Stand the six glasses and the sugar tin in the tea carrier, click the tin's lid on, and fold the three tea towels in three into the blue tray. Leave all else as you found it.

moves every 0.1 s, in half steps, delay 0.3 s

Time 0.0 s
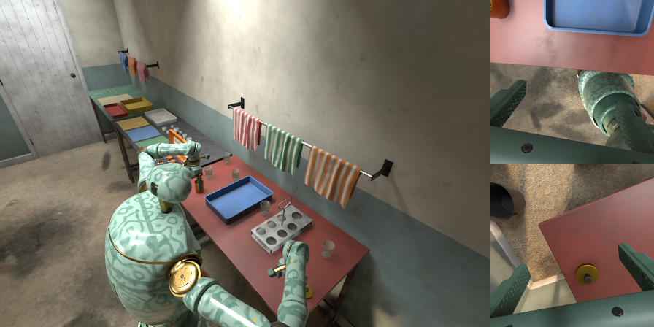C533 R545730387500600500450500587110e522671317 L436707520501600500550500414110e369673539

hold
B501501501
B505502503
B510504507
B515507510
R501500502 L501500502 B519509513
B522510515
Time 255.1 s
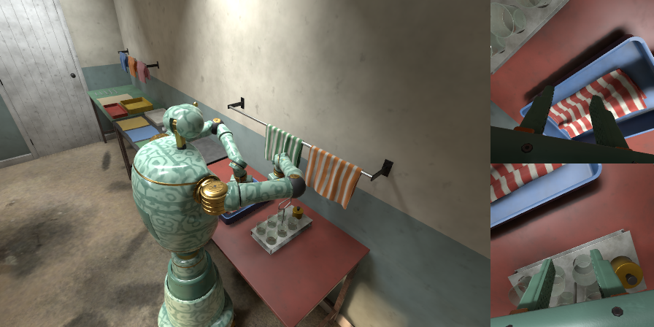C533 R546719523493599513587499549045e550650445 L503719513517598514403514522045e462643567

R501474498501496496500 L494476521506530505500
R501472498501496496500 L494472523506534507500
R501472498501496496500 L493472525506536507500
R501472496501496496500 L493470525507536504500
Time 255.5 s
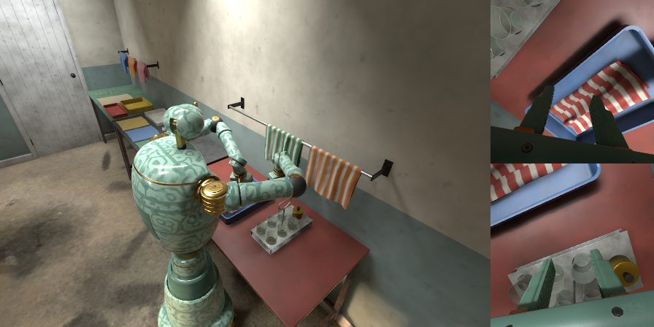C533 R546717523495599513587498550048e550648444 L503716515517598514406512533046e460640568

R501470496501498496500 L493470527507536504500
R501470498500498494500 L495470524508536506500
R501472498498496494500 L495472524508536506500
R499470498499496496500 L493472525508536506500
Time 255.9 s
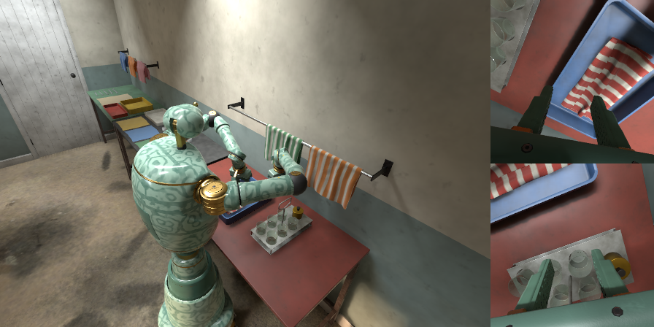C533 R546711522498599514585495553048e550645443 L501711521517597514418506556048e456633571

R499470498501496496500 L493470527506534507500
R501470496501496496503 L493470525506536505503
R501472496501496496500 L493470525507536504500
R501470498501496496500 L493472525508536506500
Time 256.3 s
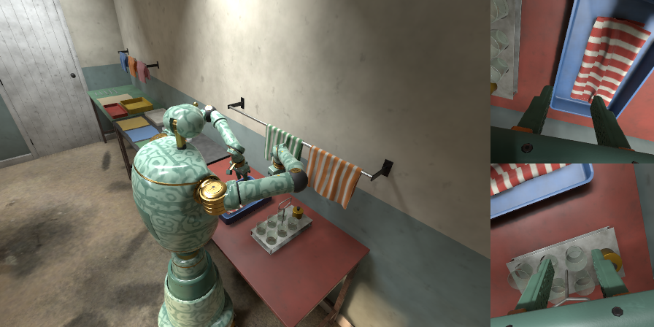C533 R546705522501599513583492554048e550640442 L500705526517597515436499577048e452627574

R501470498501496496500 L495472526508536506500
R499472498501496496500 L495470524506536507500
R499472498501496496500 L493470525506534507500
R501470498500496494500 L493470525507534504500
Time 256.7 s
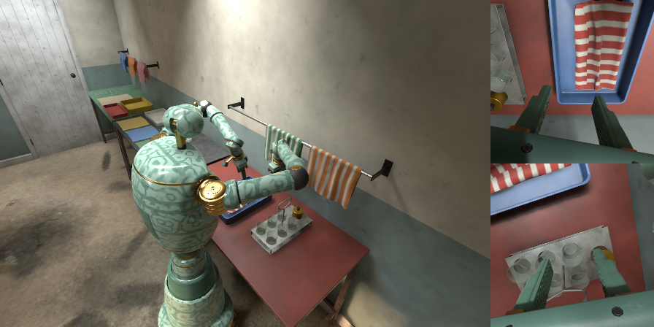C533 R547699521504599514581488557051e550637441 L499698532518597516458493591051e446621576

R501470496 L493472525507536504500
R501470496501496496500 L493472525508536506500
R501470498501496496500 L493470525508536506500
R501470498501496496503 L495470526508536506503
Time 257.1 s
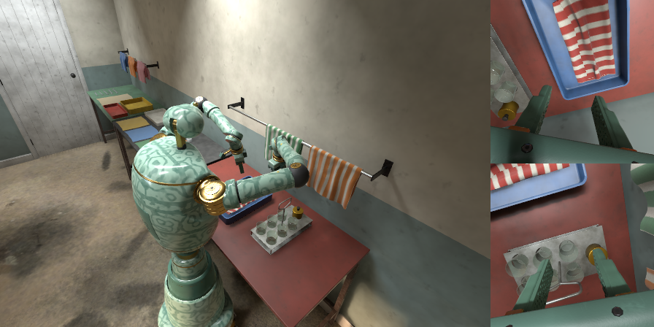C533 R547693521507599515579485559051e549633440 L498692537518597516484487598051e440616578

R501470498501496496500 L493472525506536507500
R501470498500496494500 L493470525506536505500
R501472498 L495470524507536504500
R499470498501496496500 L495470526508536506500
